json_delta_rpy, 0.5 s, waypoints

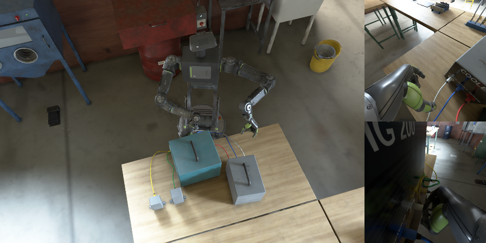R 559 -62 48, 47 20 -86, 29 -96 -6, 0, tips 16 36 106, 19 53 108, 7 45 63, -10 43 56, -22 42 51. L 540 372 216, 45 -30 -84, -8 -95 29, 49, tips 15 -3 125, 15 -91 126, 7 -44 74, -10 -40 66, -22 -39 59. Base. Camera 1520 112 2040, -50 -10 -86, -10 99 -6

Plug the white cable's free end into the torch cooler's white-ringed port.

{"right": {"position": {"x": 6.7, "y": 1.3, "z": 1.7}, "rotation": {"roll": 0.0, "pitch": 0.0, "yaw": 0.6}, "thumb": {"thumb_x": 4.3, "thumb_y": 19.0, "thumb_z": -11.1}, "index": {"index_x": 4.0, "index_y": -17.9, "index_z": -12.4}, "middle": {"middle_x": 0.0, "middle_y": 0.0, "middle_z": 0.1}, "ring": {"ring_x": 0.1, "ring_y": -0.4, "ring_z": 0.0}, "little": {"little_x": 0.3, "little_y": 0.0, "little_z": 0.0}}, "left": {"position": {"x": 0.6, "y": 1.1, "z": -0.7}, "rotation": {"roll": -0.1, "pitch": 0.1, "yaw": 0.0}, "index": {"index_x": 0.1, "index_y": 0.1, "index_z": 0.0}, "middle": {"middle_x": 0.0, "middle_y": 0.0, "middle_z": 0.1}, "ring": {"ring_x": 0.0, "ring_y": 0.1, "ring_z": 0.0}, "little": {"little_x": 0.5, "little_y": -0.9, "little_z": -0.6}}, "base": {"forward": 0.2, "left": -0.1, "turn_left": 0.0}}
